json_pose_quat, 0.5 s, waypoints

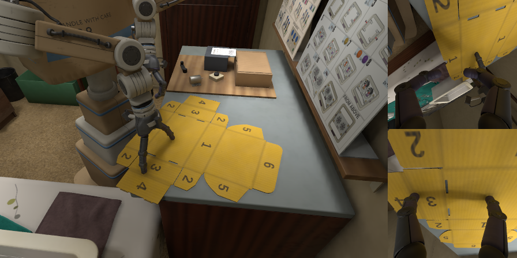R 469 -119 15, 18 3 -98, -19 98 0, 126, tips 0 -76 146, 0 77 146. L 320 3 79, 40 -39 -83, 92 13 37, 40, tips 0 28 130, 0 -28 131. Base. Camera 844 -422 535, -46 58 -67, 78 62 1
{"right": {"position": [0.469, -0.119, 0.015], "rotation": [0.090, -0.094, 0.991, 0.007], "gripper": 0.126, "thumb": [0.000, -0.076, 0.146], "index": [0.000, 0.077, 0.146]}, "left": {"position": [0.320, 0.003, 0.079], "rotation": [0.289, 0.658, 0.695, -0.005], "gripper": 0.040, "thumb": [0.000, 0.028, 0.130], "index": [0.000, -0.028, 0.131]}, "base": [0.000, 0.000, 0.000]}

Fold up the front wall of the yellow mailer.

{"right": {"position": [0.463, -0.121, 0.020], "rotation": [0.088, -0.086, 0.992, 0.010], "gripper": 0.120, "thumb": [0.000, -0.069, 0.148], "index": [0.000, 0.067, 0.149]}, "left": {"rotation": [0.289, 0.658, 0.695, -0.004], "thumb": [0.000, 0.029, 0.130], "index": [0.000, -0.028, 0.130]}}
